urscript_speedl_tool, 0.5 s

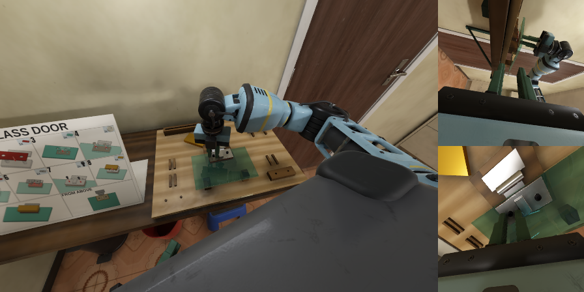R -20 421 341, -1 100 0, 99 1 -14, 16. L -122 479 63, 40 0 92, -1 -100 0, 24. Base. Head -27 48. Camera 1365, 0 74 67, 100 0 0

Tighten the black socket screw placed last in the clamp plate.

speedl(in_tool([0.002, 0.006, -0.014, -0.01, 0.00, -1.79]), a=5) # right
rq_move(217) # right
speedl(in_tool([0.000, 0.000, 0.000, 0.00, 0.00, 0.00]), a=5) # left
rq_move(200) # left
set_base([0.000, 0.000, 0.000])
set_head([0.00, 0.00])
